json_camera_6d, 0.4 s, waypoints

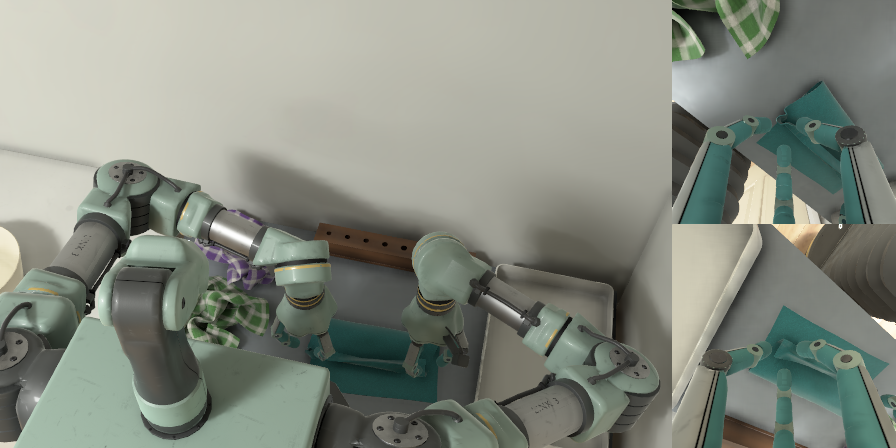R 148 219 1318, -2 69 72, -99 -11 9, 34, tips 0 -25 147, 22 13 147, -21 13 147. L -44 193 1343, 2 58 82, 40 -75 52, 33, tips 0 25 147, 21 -12 147, -22 -12 147. Camera 1205, 0 -65 -76
{"right": {"position": [0.148, 0.219, 1.318], "rotation": [-0.140, 0.715, -0.685, -0.990, -0.112, 0.085], "gripper": 0.034, "thumb": [0.000, -0.025, 0.147], "index": [0.022, 0.013, 0.147], "middle": [-0.021, 0.013, 0.147]}, "left": {"position": [-0.044, 0.193, 1.343], "rotation": [-0.918, -0.312, 0.244, 0.396, -0.754, 0.525], "gripper": 0.033, "thumb": [0.000, 0.025, 0.147], "index": [0.021, -0.012, 0.147], "middle": [-0.022, -0.012, 0.147]}}

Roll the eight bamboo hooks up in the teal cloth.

{"right": {"position": [0.144, 0.213, 1.314], "rotation": [0.115, 0.723, -0.681, -0.993, 0.077, -0.086], "gripper": 0.044, "thumb": [0.000, -0.030, 0.147], "index": [0.027, 0.015, 0.147], "middle": [-0.026, 0.015, 0.147]}, "left": {"position": [-0.050, 0.183, 1.338], "rotation": [-0.957, -0.165, 0.241, 0.278, -0.764, 0.582], "gripper": 0.043, "thumb": [0.000, 0.029, 0.147], "index": [0.026, -0.015, 0.147], "middle": [-0.026, -0.014, 0.147]}}
